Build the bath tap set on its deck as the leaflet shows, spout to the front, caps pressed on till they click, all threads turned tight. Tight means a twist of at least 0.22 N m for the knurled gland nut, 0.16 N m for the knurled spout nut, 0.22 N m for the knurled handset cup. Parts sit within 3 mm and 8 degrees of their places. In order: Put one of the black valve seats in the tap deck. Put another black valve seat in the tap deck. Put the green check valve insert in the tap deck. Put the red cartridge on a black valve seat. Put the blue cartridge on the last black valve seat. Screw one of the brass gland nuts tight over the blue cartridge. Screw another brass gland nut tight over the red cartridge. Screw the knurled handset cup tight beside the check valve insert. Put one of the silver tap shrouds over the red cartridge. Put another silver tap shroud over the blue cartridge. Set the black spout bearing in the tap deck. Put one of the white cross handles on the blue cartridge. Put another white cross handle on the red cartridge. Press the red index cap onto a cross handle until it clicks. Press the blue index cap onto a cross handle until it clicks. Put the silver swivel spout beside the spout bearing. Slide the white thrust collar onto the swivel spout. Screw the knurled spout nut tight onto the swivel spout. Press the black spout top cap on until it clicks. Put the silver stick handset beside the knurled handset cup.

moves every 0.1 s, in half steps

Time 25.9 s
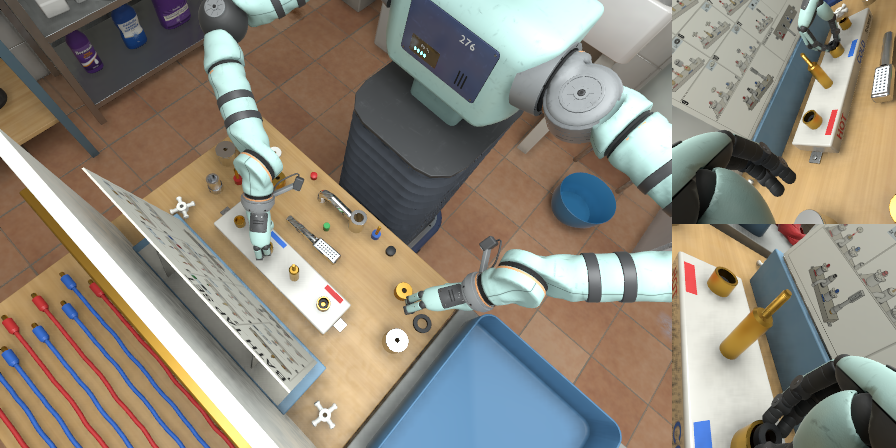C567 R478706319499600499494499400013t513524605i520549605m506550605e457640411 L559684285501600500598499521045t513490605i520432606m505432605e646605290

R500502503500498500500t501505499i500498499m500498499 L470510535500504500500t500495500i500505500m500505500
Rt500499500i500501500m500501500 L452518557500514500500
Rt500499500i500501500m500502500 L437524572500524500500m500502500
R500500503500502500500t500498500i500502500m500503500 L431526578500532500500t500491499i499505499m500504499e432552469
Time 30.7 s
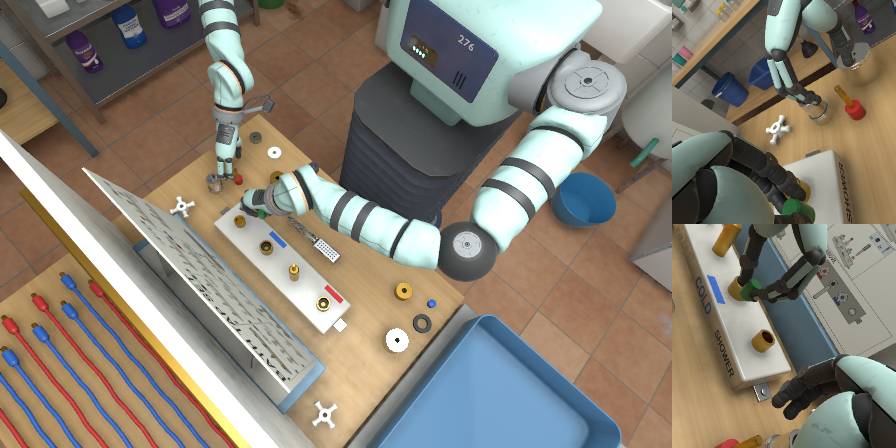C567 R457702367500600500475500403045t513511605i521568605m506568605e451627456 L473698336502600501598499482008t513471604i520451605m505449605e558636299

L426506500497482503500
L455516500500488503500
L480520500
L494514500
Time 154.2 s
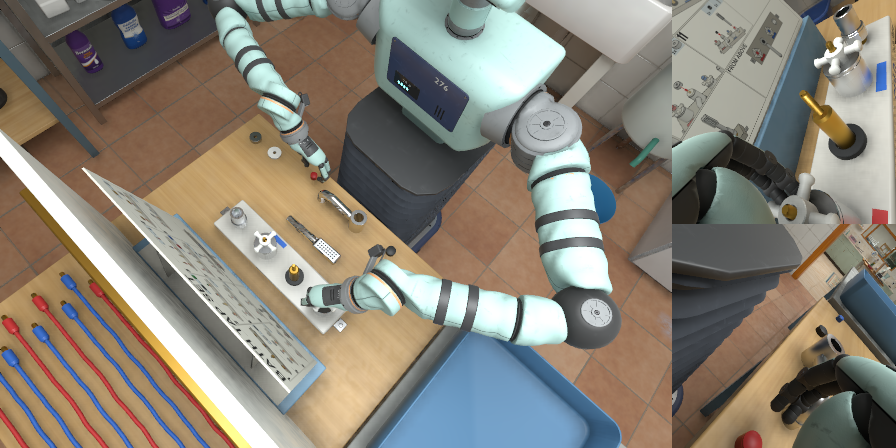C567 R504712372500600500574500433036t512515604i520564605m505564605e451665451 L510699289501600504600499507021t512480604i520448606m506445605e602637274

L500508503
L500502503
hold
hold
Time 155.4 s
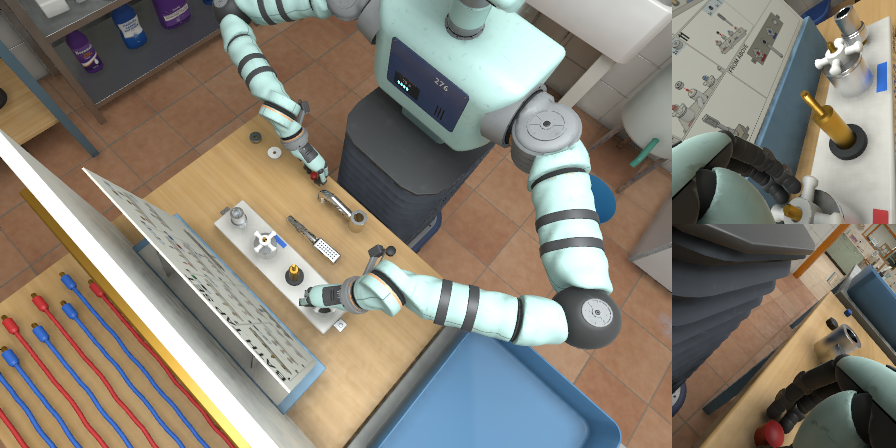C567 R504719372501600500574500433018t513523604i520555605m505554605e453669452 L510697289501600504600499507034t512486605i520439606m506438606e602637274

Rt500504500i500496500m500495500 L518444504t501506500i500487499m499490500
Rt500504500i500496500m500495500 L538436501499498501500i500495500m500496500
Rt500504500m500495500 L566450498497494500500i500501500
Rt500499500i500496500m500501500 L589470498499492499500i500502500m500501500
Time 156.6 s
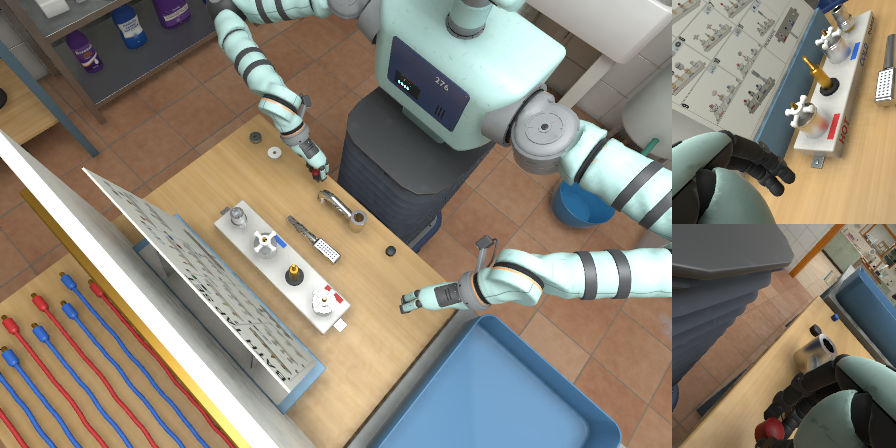C567 R505709368500600500573500431010t513528604i520552605m505549605e450665448 L558684285500600500598500521045t513490605i520431605m505432605e648614294

R504432431500516500500 L516500501
R505442418500522500500
R508450409500524500500i498492498m500493497
R508456407499526501500t501515495m500492497
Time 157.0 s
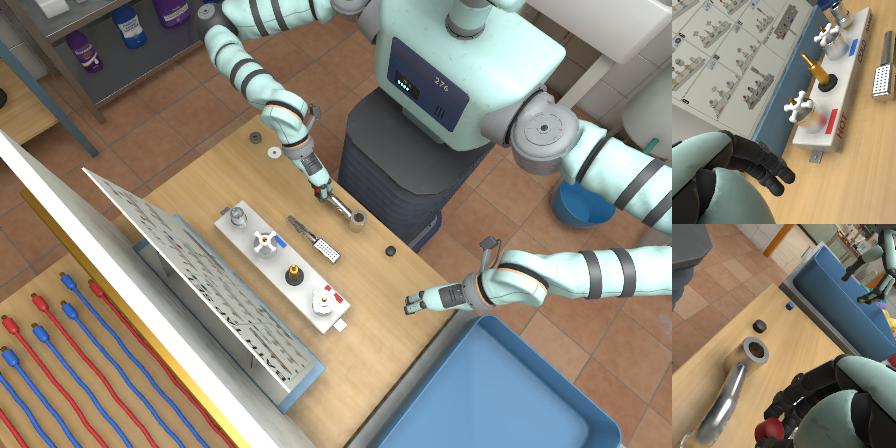C567 R506696349500600501560501420010t513528604i520552605m505549605e448661429 L559684285500600500598500521045t513490605i520431605m505432605e649613295

R508462407497528500500t501516494i498490497m500491496
R508466404497528500500t501517494
R509470402497528500500e529490399
R508472401497530500500e535490405
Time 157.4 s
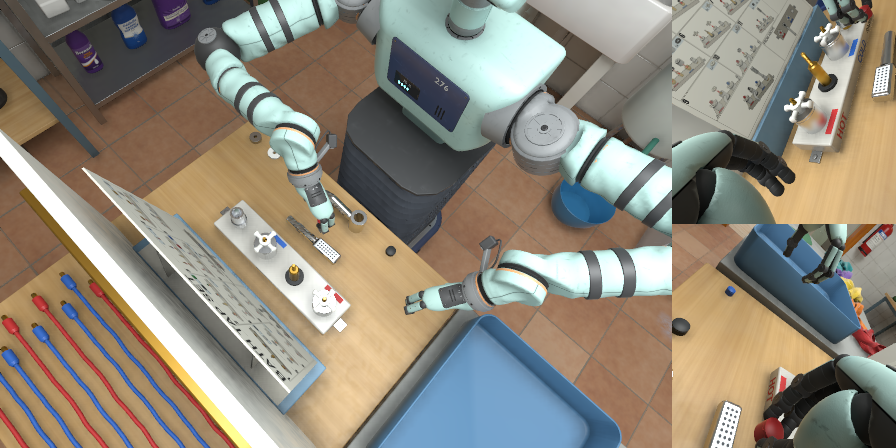C567 R508689327500600501542500409009t513528604i520552605m505549605e451657408 L559684285500600500598500521045t513490605i520431605m505432605e649613295

R508476401499528501500e541486408
R508480401499526501500
R508484401497526500500
R507490402497524500500
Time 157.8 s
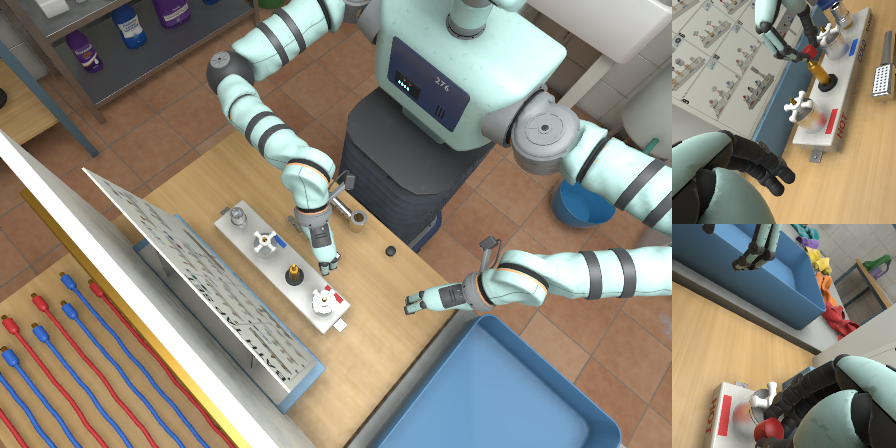C567 R510685304500600501523501403009t513528604i520552605m505549605e460653389 L559684285500600500598500521045t513490605i520431605m505432605e649613295

R507498411497518500500
R507504425497512500500
R503514452499508501500
R500520480
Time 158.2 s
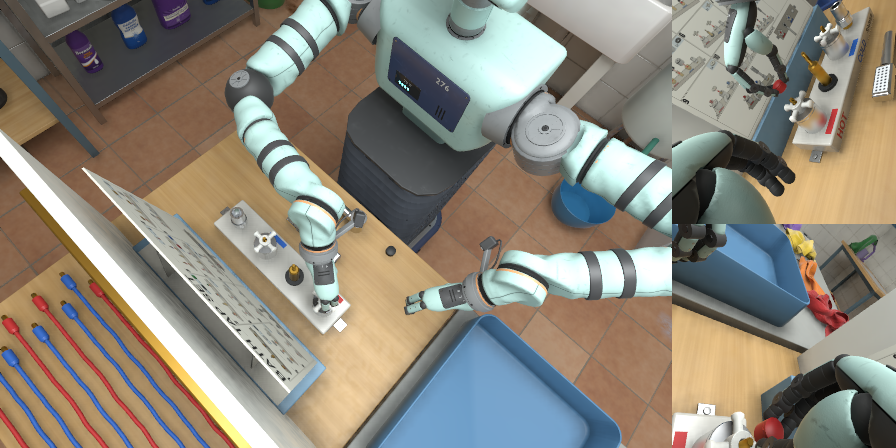C567 R511687290500600501514501401009t513528604i520552605m505549605e471652378 L559684285500600500598500521045t513490605i520431605m505432605e649613295

R499512496
R499504501497500500500t500512496i498492497m500494497
hold
hold
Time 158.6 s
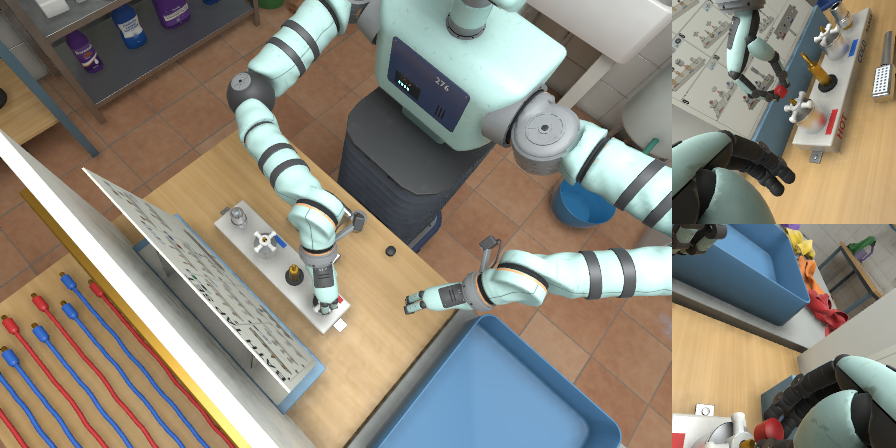C567 R511689289500600500514500401010t513528604i520551605m505549605e471653377 L559684285500600500598500521045t513490605i520431605m505432605e649613295

hold
hold
hold
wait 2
R499506504497500500500
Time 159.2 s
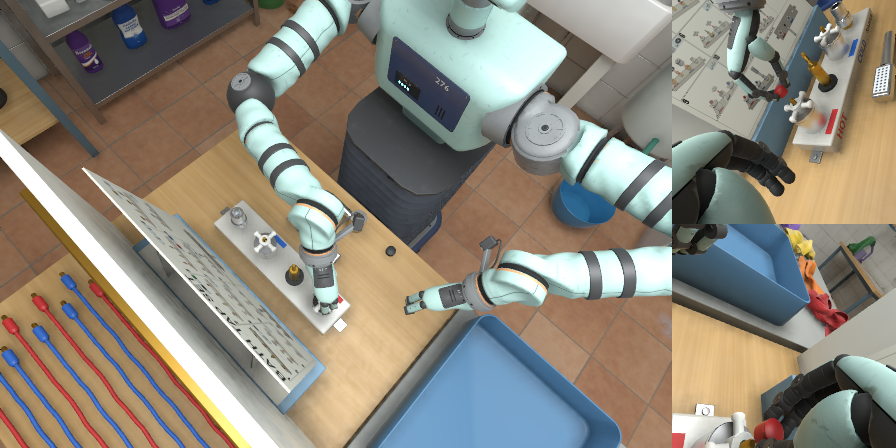C567 R511689289500600500514500401010t513528604i520551605m505549605e471653377 L559684285500600500598500521045t513490605i520431605m505432605e649613295

R496516504493500499500
R496518504 L497500506
R497516506
R499512504499502499500
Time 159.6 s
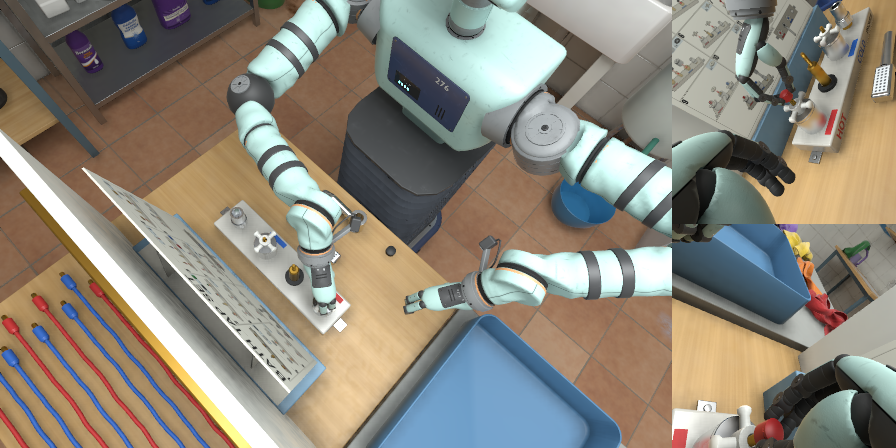C567 R510693289501600497514497401010t513528604i520551605m505549605e471657379 L559684285500600500598500521045t513490605i520431605m505432605e649613295

R500506503
R500502503t500513496
Rt500512496i499493498
hold
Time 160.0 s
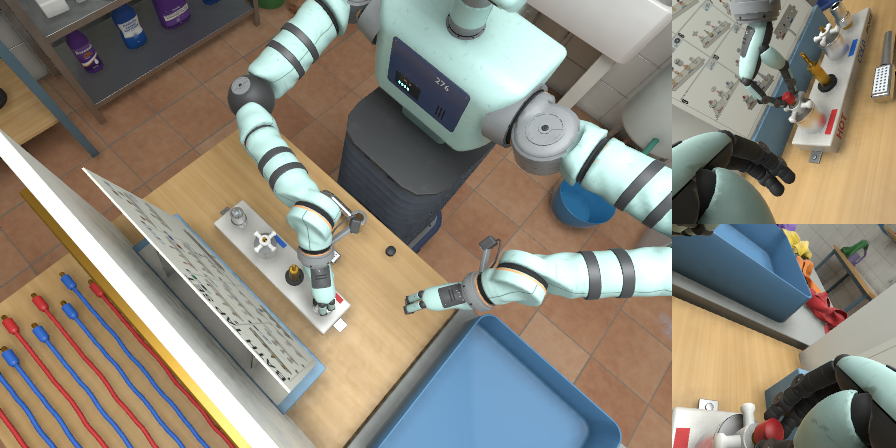C567 R510694289501600497514496401010t513528604i520551605m505549605e471657380 L559684285500600500598500521045t513490605i520431605m505432605e649613295

hold
R500502503
R500506503
R500506503
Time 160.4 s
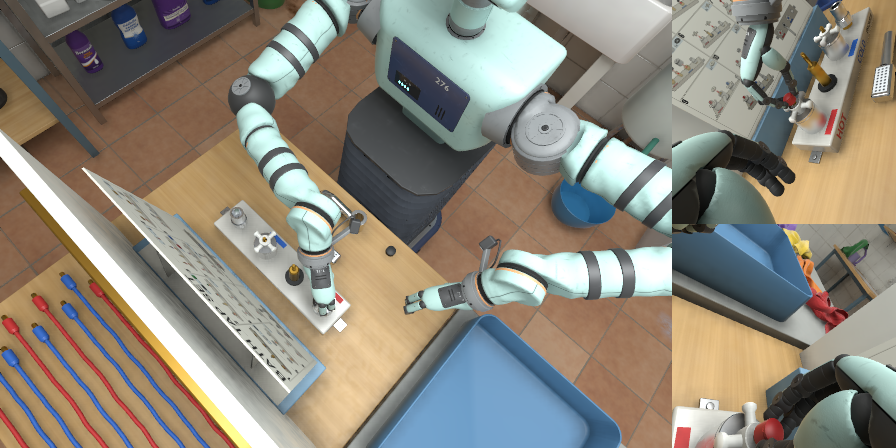C567 R510695289501600497514497401010t513528604i520551605m505549605e471658380 L559684285500600500598500521045t513490605i520431605m505432605e649613295

hold
R499500504
hold
hold
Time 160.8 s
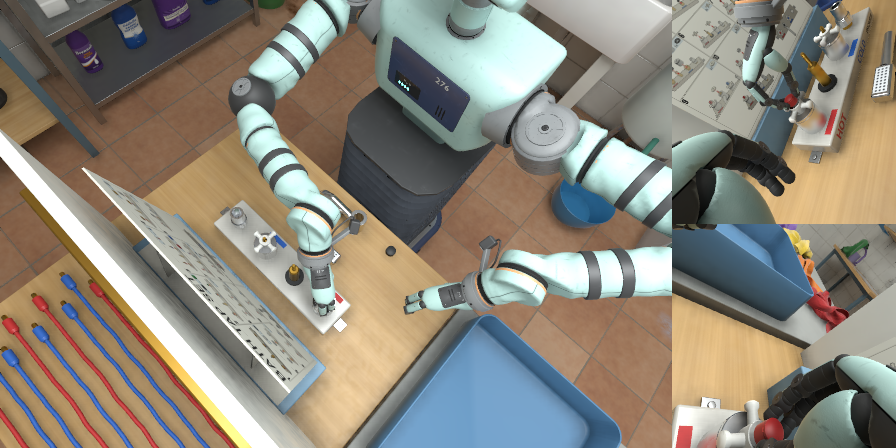C567 R510695289501600497514496401010t513528604i520551605m506549605e471658380 L559684285500600500598500521045t513490605i520431605m505432605e649613295

R500498503500498500500t501510497i499494498m500495498
Rt500503499i499498499m500498499
Rt500499500i500501500m500501500
Rt500499500i500502500
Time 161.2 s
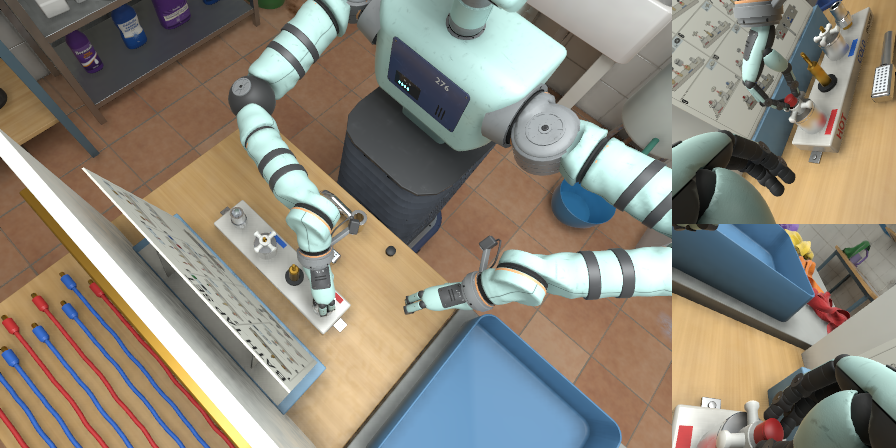C567 R510695289501600497514497401012t513527604i520552605m506550605e471658380 L559684285500600500598500521045t513490605i520431605m505432605e649613295

Rt500498500i500502500m500502500
Rt500498500i500502500m500503500
Rt500495500i500505500m500508500
R501496504t500490500i500511500m500512500
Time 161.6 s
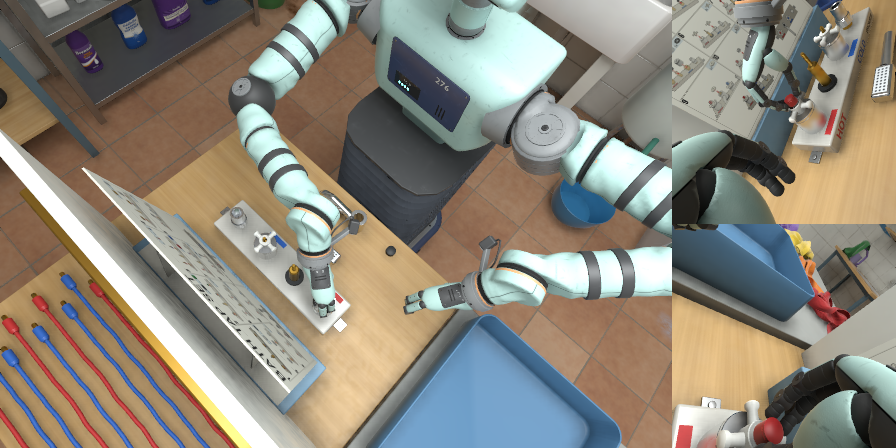C567 R510695289501600497514497401018t513524604i521555605m506554605e471658380 L559684285500600500598500521045t513490605i520431605m505432605e649613295

R501488504503502503500i500509500
R500478503506502503500
R499474507504500501500t500497500
R496474513m500501500
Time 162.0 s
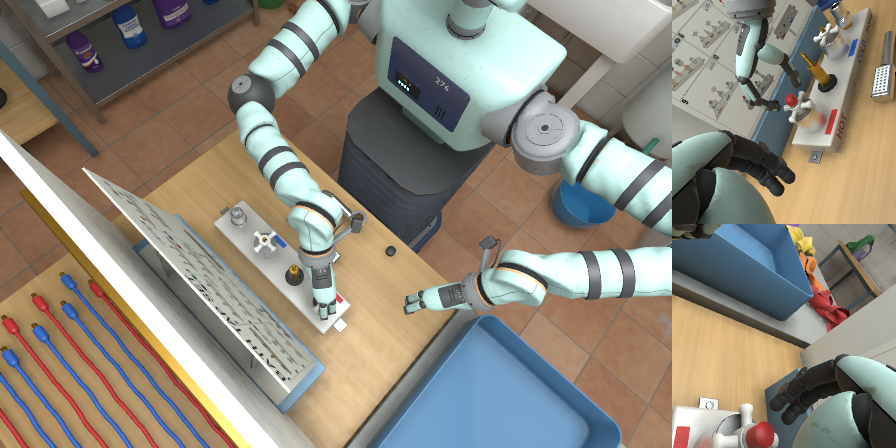C567 R510692290500600500514500401036t513515604i521564605m506563605e471655379 L559684285500600500598500521045t513490605i520431605m505432605e649613295

R489486526
R487498535
R492508525
R496512510
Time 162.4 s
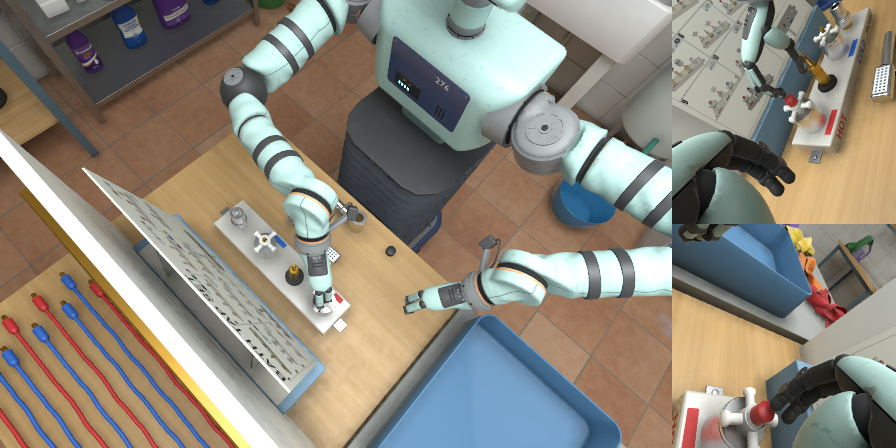C567 R508691295500600499514499401037t512515605i521564605m506564605e467656382 L559684285500600500598500521045t513490605i520431605m505432605e649613295

R500518503 L500498503
R500524503
R499530504i500501501
R499534504
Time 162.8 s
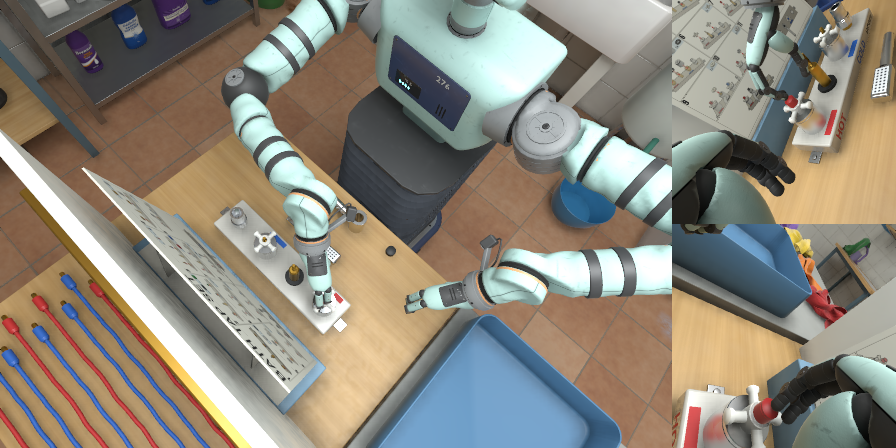C567 R508693295501600497514497401037t512515605i520564604m506564605e467657383 L559684286500600500598500521045t513490605i520431605m505432605e649613295

hold
hold
R497512503
R499494504i500501502
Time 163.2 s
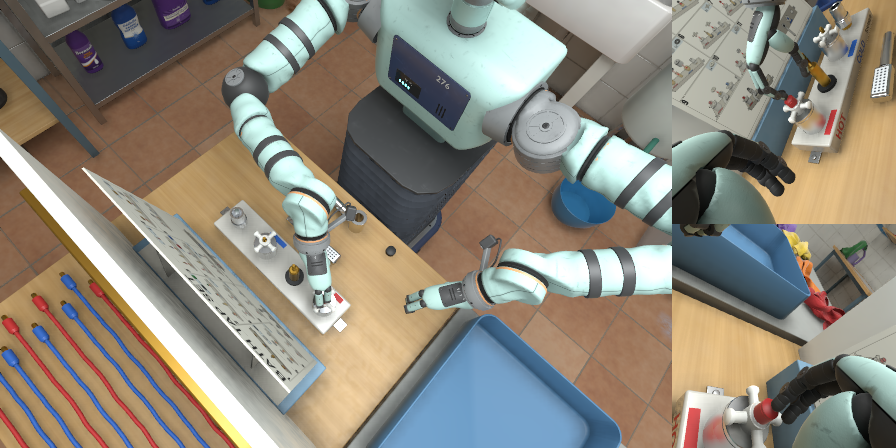C567 R508692295501600497514497401037t512515605i520564605m506564605e467658383 L559684285500600500598500521045t513490605i520431605m505432605e649613295

R500492503
R500494503i500501501
hold
Ri500500499
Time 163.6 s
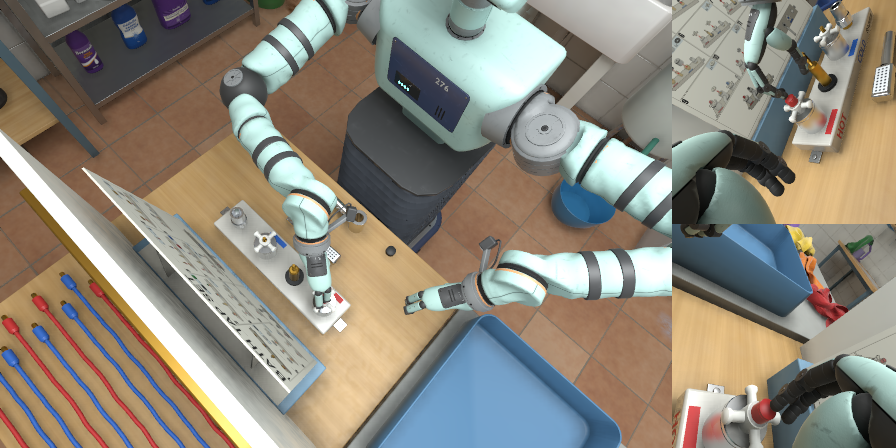C567 R508692295500600499514499401037t512515605i520565606m506564605e467656383 L559684285500600500598500521045t513490605i520431605m505432605e649613295

hold
R500498503
R500500503 L499500504
Re511494494 L499502504e500496497
Re517488497 Le497490494
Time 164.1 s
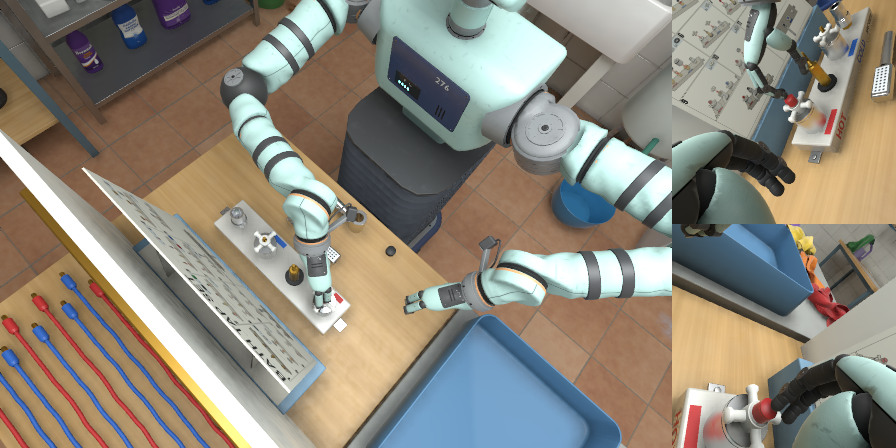C567 R508692295500600500514500401037t512515605i520564605m506564605e467656383 L559684285500600500598500521045t513490605i520431605m505432605e649612295

Re521482501 Le496484490
Re524480501 Le493482490
Re524480501 Le493482490
Re524482501 L499498504e494484492
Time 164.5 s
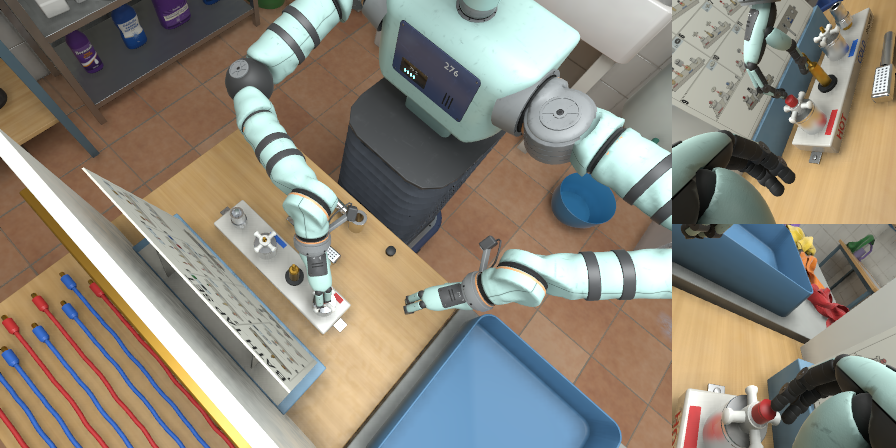C567 R508691295500600500514500401037t512515605i520564605m506564605e470651385 L559684285500600500598500521045t513490605i520431605m505432605e647609293

R499500504e521484498 Le497486494
R500496503e517486497 L500498503e500490497
hold
R500498503
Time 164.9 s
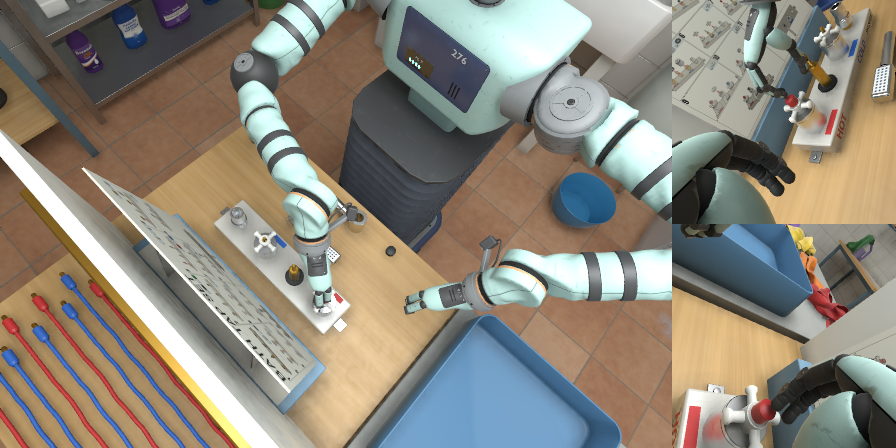C567 R508691295500600500514500401037t512515605i520564605m506564605e473649386 L559684285500600500598500521045t513490605i520431605m505432605e646607291

hold
hold
hold
R503482511t500498500i500501500m500502500 L509512511500498500500t500499500i500502500m500502500
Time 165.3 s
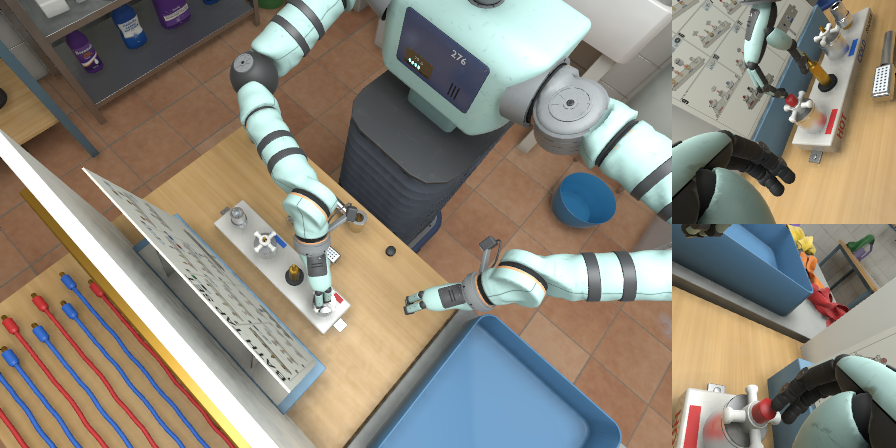C567 R508692295500600500514500401037t512515605i520564605m506564605e473649386 L559684285500600500598500521045t513490605i520431605m505432605e646607291

R510470521500498500500t500493500i500507500m500507500 L520530514500494500500i500501500m500501500
R524476547501486501500t500490500i500510500m500510500 L533548518500484500500t500494499i500503500m500503499
R534488571504474501500t500491500 L540562522500472500500t500498500m500502500
R537500576506468503500 L538564524500466500500t500497500m500502500
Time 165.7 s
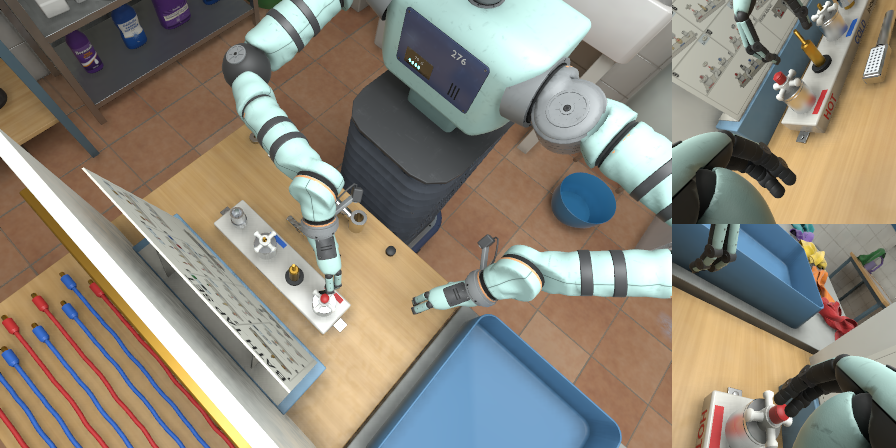C567 R513687304499600501524501403054t512507605i520573605m506573605e468648390 L566695288500600500594500533039t513486604i520434605m505434605e648610292

R536508572507466504500 L533560521500464500500t500491499i500505500m500506499
R533512566508464503500 L530556518499468501500t500498500i500501500m500501500
R530514561507464501500 L526554517497474500500t500492499i500504500m500504499
R530516558507464501500 L518542513499484499500t500504500i500499500m500499500
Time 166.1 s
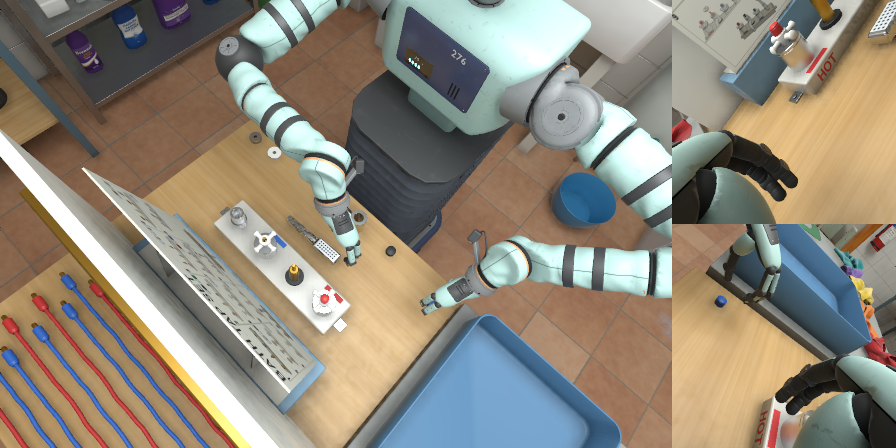C567 R520690318495600504548506413057t512504605i520574605m506574605e465649395 L572708292500600500584500554032t513482604i520437605m505437605e648618290

R530520561507464504500 L510528507500492500500m500499500
R530524564507464504500 L504514504i500499500m500498501
R530526564507466501500
R530532561507470501500
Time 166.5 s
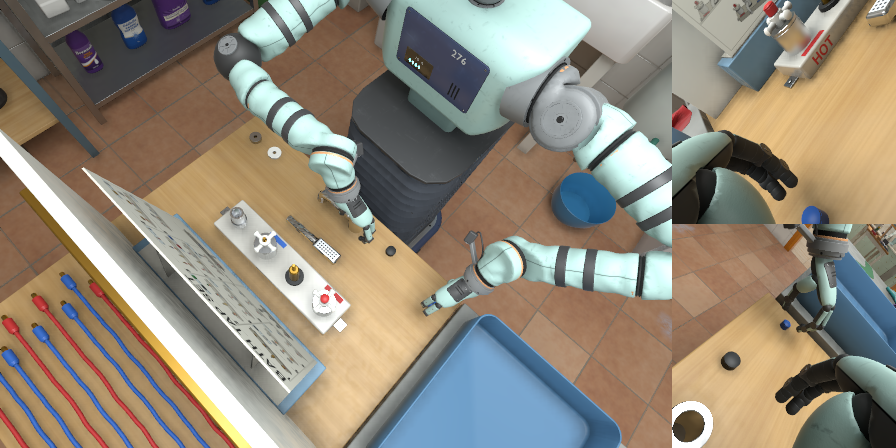C567 R527695331491599507569511429058t512504605i520574605m506574605e463651398 L574712292500600500582500557036t513485604i520436605m505436605e648622290

R527536555504474501500
R519532538501484501500
R510524521501492501500
R504512510
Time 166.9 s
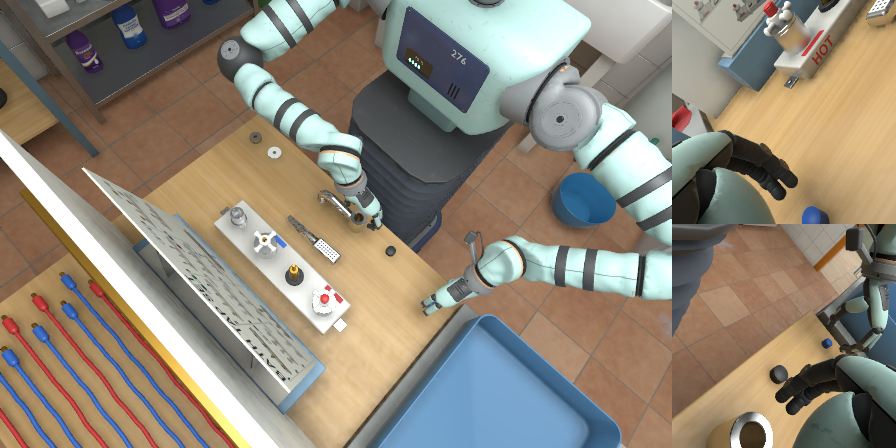C567 R531702339489599508578514439058t512504605i520574605m506574605e464655401 L574712292500600500582500557036t513485604i520436605m505436605e648621290

hold
hold
hold
R487486510500502500500t500505500i500494500m500495500 L500508503t500495501i500504500m500505500
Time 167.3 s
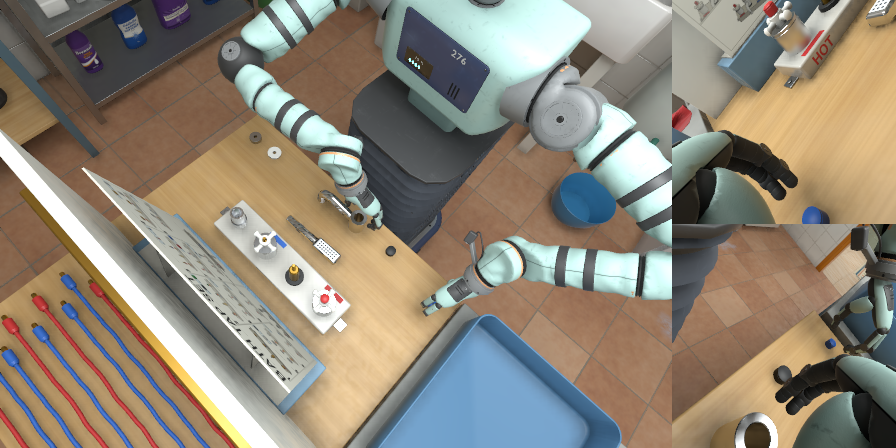C567 R531703340489599508578514439057t512504605i520574605m506574605e464655401 L574713292500600500582500557036t513485604i520436605m505436605e648621290

R470472519500506500500 L499518501
R445466533499514499500m500495500 L499522501i500504500m500505500
R424466546496524499500t500501500i500499500m500499500e458480574 L499520504t500495500i500504500m500505500
R415470551496532499500t500506500i500497500m500497500 L499512504t500495500i500504500m500505500
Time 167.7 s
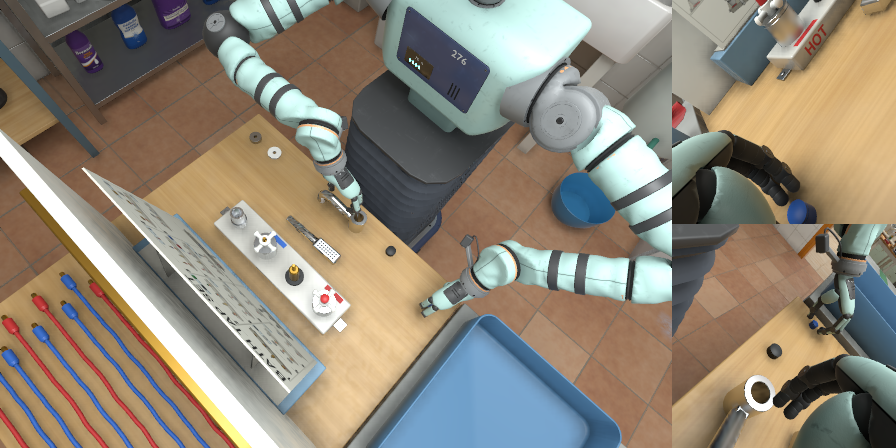C567 R517696347491599508569512429048t513508605i520569605m506569605e456651412 L574718292500600500582500557025t513479605i520442605m505443605e647626289

R414476553496534499500t500501500i500499500m500499500 L500506503t500495500i500504500m500505500
R420480550496536499500t500504500i500497500m500497500 L500504503t500495500i500504500m500505500
R424482546497536497500t500499500i500501500m499500500 Lt500495500i500504500m500505500
R428484544497536497500 Lt499495500i500504500m500505500
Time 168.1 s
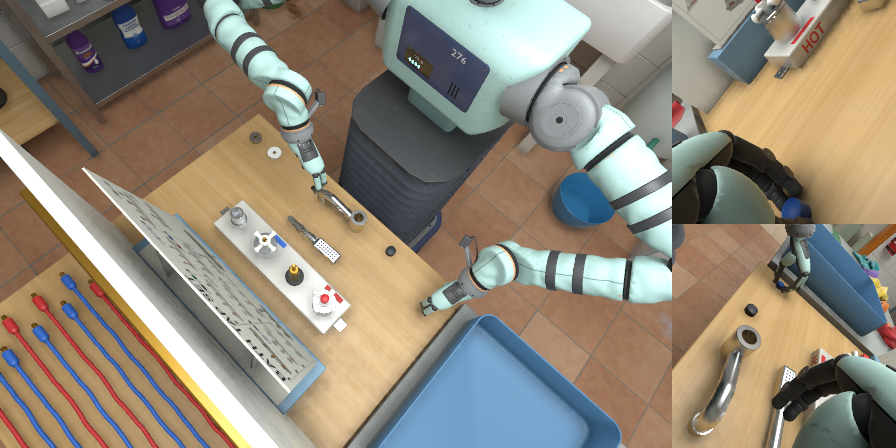C567 R500691357495600506547508412043t513511605i520567605m505567605e450645434 L574719292500600500582500557015t513474605i520446605m505448606e647627289

R428486544496536499500t500499500i500501500m500501500 Lt499499499i500504500m500501499
R428486544496536499500 Li500504500m500500499
R428486544496538499500 Lt500500499i500505500
R428486544496538499500 Li500505500
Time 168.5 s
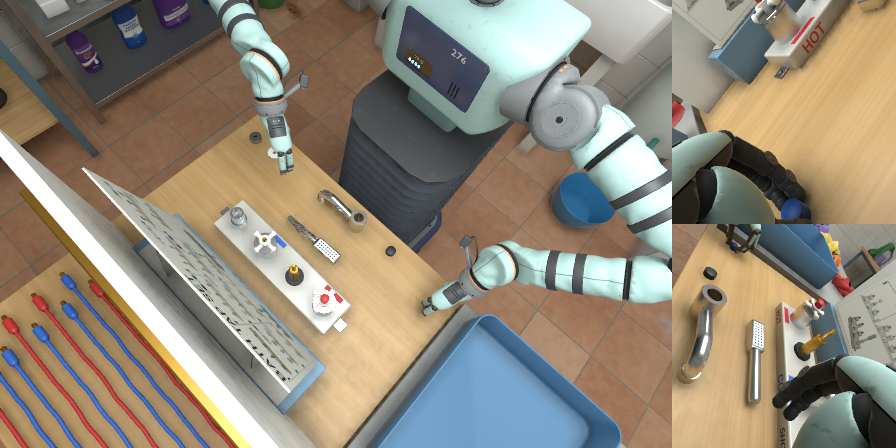C567 R484688367498600504520504402045t513510605i520568605m505568605e450638453 L574719292500600500582500557013t513475604i520451606m505448605e647627289

R424486546496536499500 L499494501i500501500
R418486548496536499500 L497480503t501493498i499501499m500503499
R414486553496534499500 L487462507t501490497i499502498m500504498
R418488551497530500500 L458452514500502500500t501490497i499503498e480484489
